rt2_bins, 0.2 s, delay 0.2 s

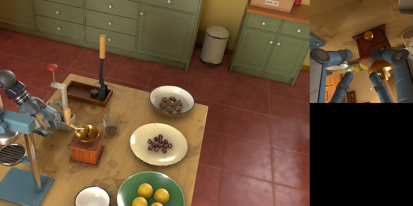R 245 -213 137, 51 -39 -76, 82 -5 57, 50, tips 0 -33 147, 33 0 147, 0 33 146, -33 0 147. Base. Camera 174 -1194 1079, 36 69 -63, 92 -37 11

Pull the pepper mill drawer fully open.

0 137 127 108 116 126 154 170 128 128 128 128 128 128 128 128 128 128 128 128 128 128 128
